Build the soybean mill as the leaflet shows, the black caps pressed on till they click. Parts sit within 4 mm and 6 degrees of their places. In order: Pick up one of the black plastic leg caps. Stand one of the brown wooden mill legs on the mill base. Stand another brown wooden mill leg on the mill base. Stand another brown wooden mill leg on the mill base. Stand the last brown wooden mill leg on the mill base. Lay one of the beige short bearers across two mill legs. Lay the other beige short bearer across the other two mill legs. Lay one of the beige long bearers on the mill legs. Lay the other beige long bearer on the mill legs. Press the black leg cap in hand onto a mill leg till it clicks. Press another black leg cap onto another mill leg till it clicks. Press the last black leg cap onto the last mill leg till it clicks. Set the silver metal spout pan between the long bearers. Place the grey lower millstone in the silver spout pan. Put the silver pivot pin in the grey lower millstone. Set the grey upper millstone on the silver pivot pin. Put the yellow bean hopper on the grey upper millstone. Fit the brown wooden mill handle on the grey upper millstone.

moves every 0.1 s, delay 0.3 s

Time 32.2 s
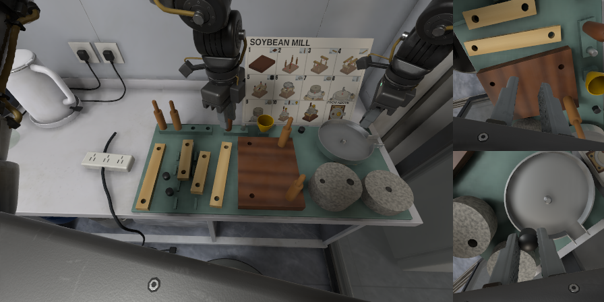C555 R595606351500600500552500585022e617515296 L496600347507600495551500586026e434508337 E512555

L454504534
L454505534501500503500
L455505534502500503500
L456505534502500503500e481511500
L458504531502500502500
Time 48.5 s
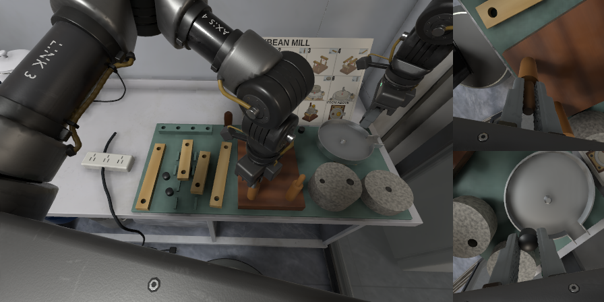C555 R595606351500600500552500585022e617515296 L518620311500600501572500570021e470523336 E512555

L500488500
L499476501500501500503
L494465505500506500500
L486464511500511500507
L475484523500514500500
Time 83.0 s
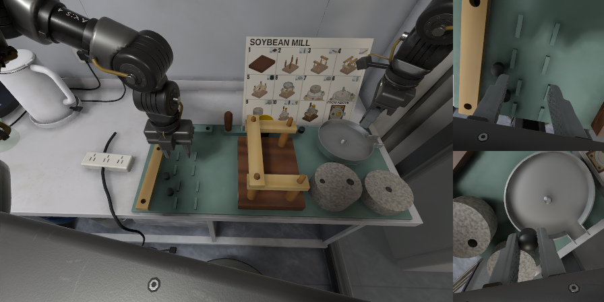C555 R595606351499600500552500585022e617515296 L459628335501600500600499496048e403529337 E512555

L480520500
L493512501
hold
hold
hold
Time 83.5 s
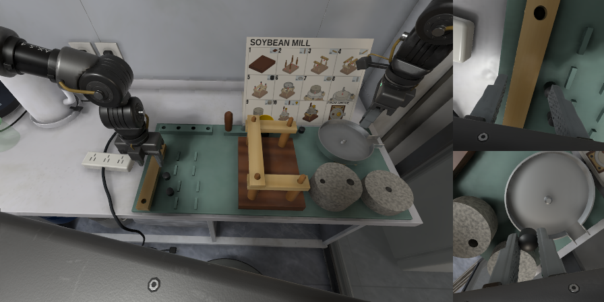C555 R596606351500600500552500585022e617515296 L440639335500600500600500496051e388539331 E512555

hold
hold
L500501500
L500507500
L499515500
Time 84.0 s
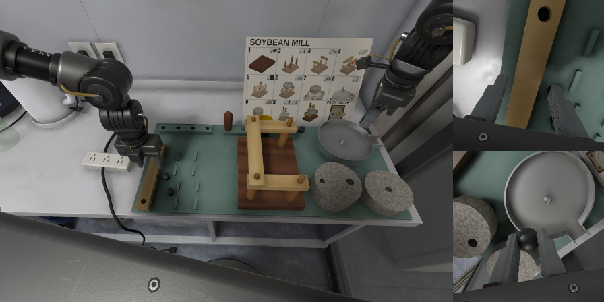C555 R596606351500600500552500585022e617515296 L440640335500600500600500496051e388539332 E512555

L499519500
L499518501
L500513501
L500508500
L500503500501500500500
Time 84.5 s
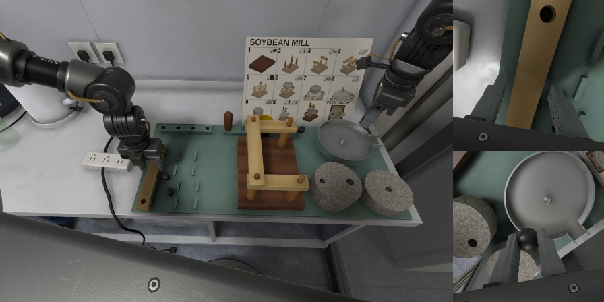C555 R596606351500600500552500585022e617515296 L440647335500600500600500496051e389544332 E512555

hold
hold
L500500499500500500460
L500500500500500500460
L500500500500500500460
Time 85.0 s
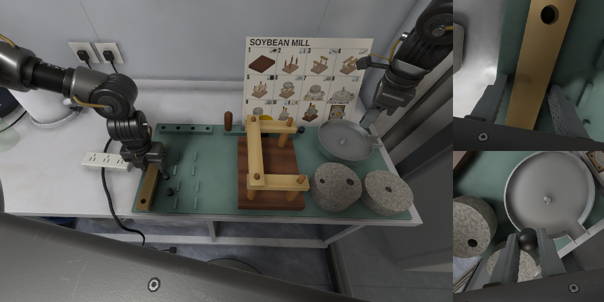C555 R596606351500600500552500585022e617515296 L440648336500600500600500496051e389546333 E512555

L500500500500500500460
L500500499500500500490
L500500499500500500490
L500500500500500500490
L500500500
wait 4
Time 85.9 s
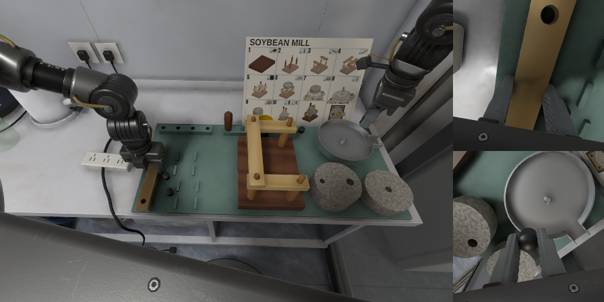C555 R595606351500600500552500585022e617515296 L440648335500600501600500496035e389546333 E512555

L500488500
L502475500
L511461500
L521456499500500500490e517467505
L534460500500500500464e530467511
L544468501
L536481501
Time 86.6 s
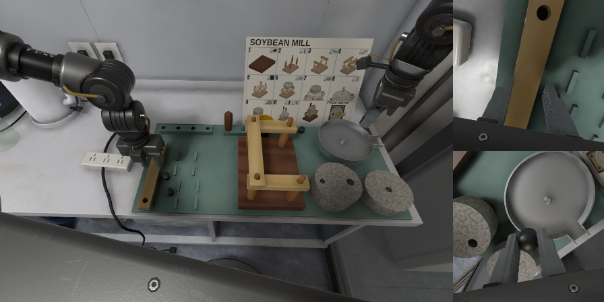C555 R596606351500600500552500585022e617515296 L444635335500600501600500496026e391537333 E512555

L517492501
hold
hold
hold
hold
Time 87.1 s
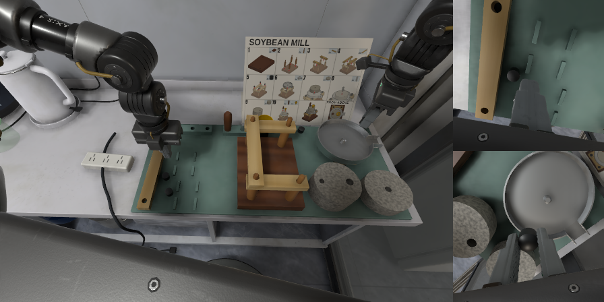C555 R595606351499600500552500585022e617515296 L456626336500600501600500496000e402529337 E512555

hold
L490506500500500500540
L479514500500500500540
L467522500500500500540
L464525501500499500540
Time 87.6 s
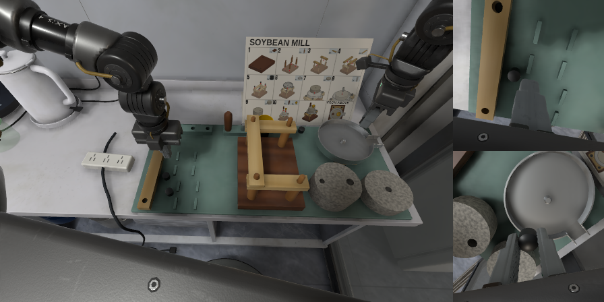C555 R595606351499600500552500585022e617515296 L455627336500600501600500496000e401530337 E512555

L470524500500499500534
L483519500500500500500
L493511500
hold
L500501500
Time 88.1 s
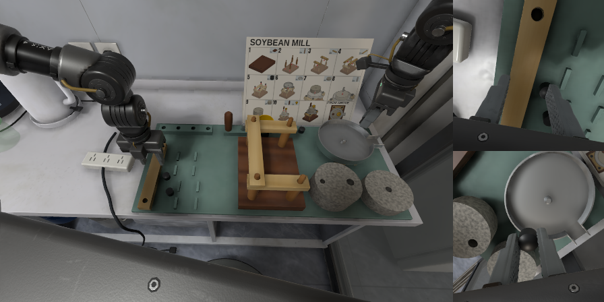C555 R596606351500600500552500585022e617515296 L442638336500600500600500496050e389539332 E512555

hold
hold
L500507499
L500515499
L499520499e504511503
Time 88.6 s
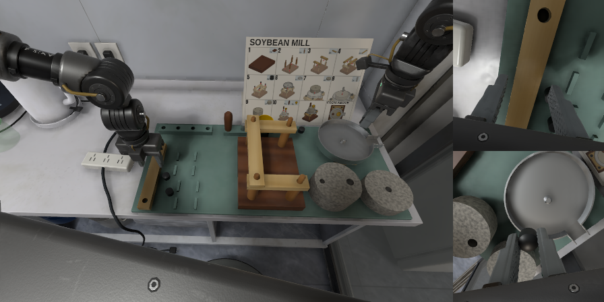C555 R596606351500600500552500585022e617515296 L441640336500600500600500496050e388540332 E512555

L499518500500499500500
L500513500
L500508500
L500504500
hold
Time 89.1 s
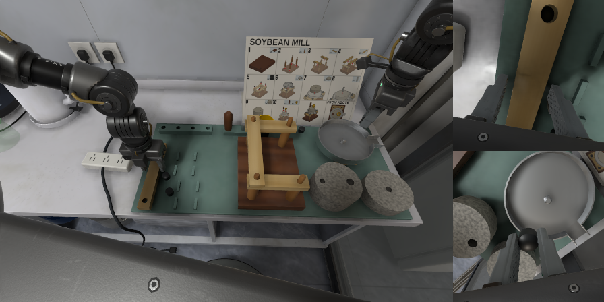C555 R595606351500600500552500585022e617515296 L441648336500600500600500497050e390545333 E512555

hold
L500500500500500500460
L500499500500500500460
L500499500500500500460
L500500500500500500460
L500500500500500500464
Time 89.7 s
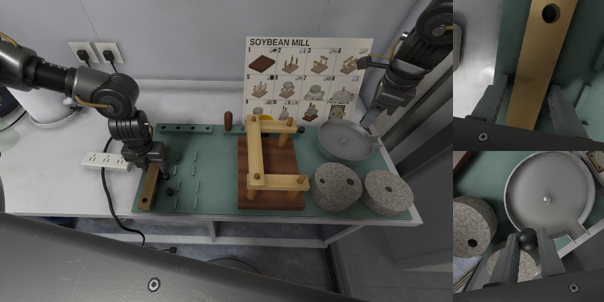C555 R595606351500600500552500585022e617515296 L441648336500600500600500497046e390546333 E512555

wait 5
L501487500
L503472500
L513458500
L525454499
L540459500e535467513
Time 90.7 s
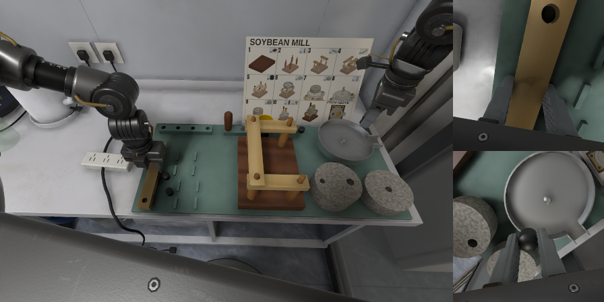C555 R596606351500600500552500585022e617515296 L441643336500600500600500497035e389542332 E512555

L550468501e548473517
L555474501e554476516
L557475501
L556476501
L557476501
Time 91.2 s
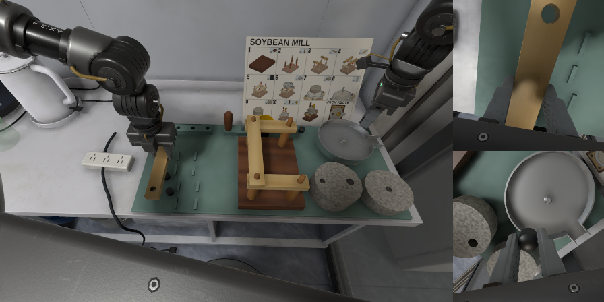C555 R595606351500600500552500585022e617515296 L458626336500600500600500497035e407528339 E512555

L557477501
L557477501
L557476501e552483496
L556477500500499500500e551483493
L557477500e551485490
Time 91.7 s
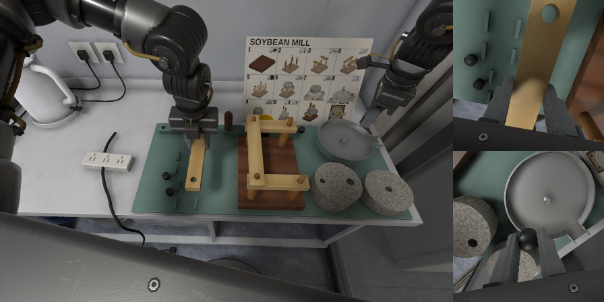C555 R595606351500600500552500585022e617515296 L486614337500600500600500497035e433520341 E512555

L556477501e549488488
L557476501e550489485
L557477501e551483478
L557479501e553482473
L557483501e553489471
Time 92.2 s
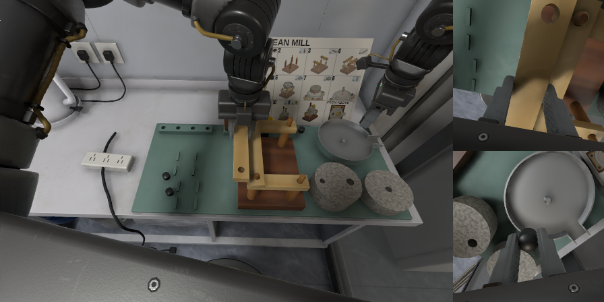C555 R595606351500600500552500585022e617515296 L517602338499600500600501498035e459513336 E512555

L551501501e549506478
L542521500
L525530501
L510528501
L501517501
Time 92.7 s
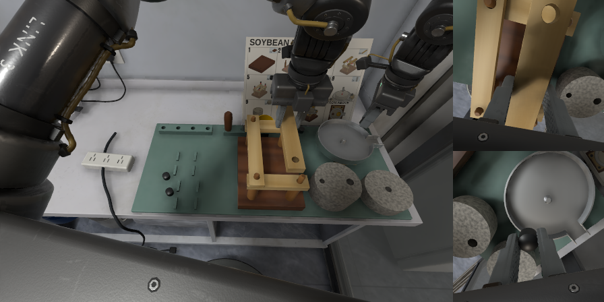C555 R595606351500600500552500585022e617515296 L541598338499600500600501498035e485512325 E512555

hold
hold
hold
hold
L500501499
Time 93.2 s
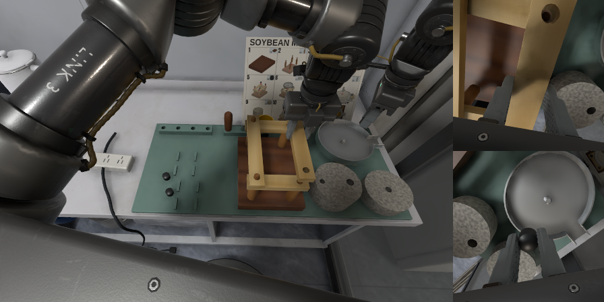C555 R596606351500600500552500585022e617515296 L546607338500600500600500498035e488518325 E512555

L500503499
L500505498500499500500
L500506499
L500506499
L500506500
